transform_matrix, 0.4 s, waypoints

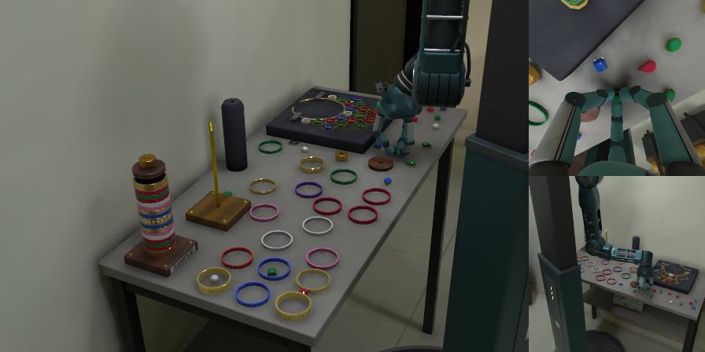R 303 -164 16, 0 0 -100, -73 -68 0, 11, tips 0 -13 152, 12 7 152, -13 8 152. Base. Camera -603 914 739, 69 -53 -49, -62 -78 -5
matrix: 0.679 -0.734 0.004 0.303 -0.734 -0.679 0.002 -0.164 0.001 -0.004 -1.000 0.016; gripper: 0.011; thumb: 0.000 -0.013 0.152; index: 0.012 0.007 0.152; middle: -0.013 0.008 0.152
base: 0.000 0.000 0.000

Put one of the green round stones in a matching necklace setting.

matrix: 0.671 -0.742 0.003 0.334 -0.742 -0.671 -0.003 -0.159 0.004 -0.001 -1.000 0.073; gripper: 0.000; thumb: 0.000 -0.008 0.150; index: 0.005 0.003 0.148; middle: -0.005 0.003 0.147
base: 0.000 0.000 0.001
